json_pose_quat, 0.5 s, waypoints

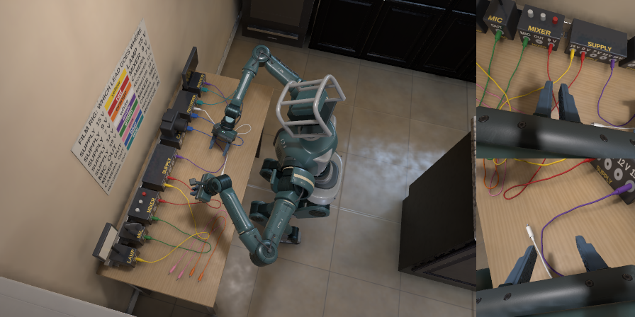R 421 49 865, 18 64 -74, 97 -26 1, 65. L 441 329 985, 61 0 -79, 0 -100 1, 12. Base. Camera 138 848 2429, 10 -44 -89, -97 -25 2
{"right": {"position": [0.421, 0.049, 0.865], "rotation": [0.215, -0.739, -0.570, -0.287], "gripper": 0.065}, "left": {"position": [0.441, 0.329, 0.985], "rotation": [0.003, 0.947, 0.000, 0.321], "gripper": 0.012}, "base": [0.000, 0.000, 0.000]}

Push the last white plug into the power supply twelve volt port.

{"right": {"position": [0.376, 0.085, 0.857], "rotation": [0.260, -0.666, -0.640, -0.282]}}
